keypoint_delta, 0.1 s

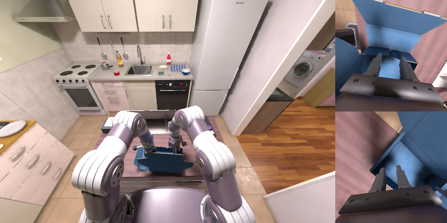R 65 763 389, 12 96 -26, -66 -12 -74, 30. L -122 791 370, 0 100 1, 6 -1 100, 50. Base. Camera 1753, 0 69 73, 100 0 0

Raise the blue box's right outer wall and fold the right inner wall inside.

R494499504492502521504504512 L500503502501500504500499495 B500500500
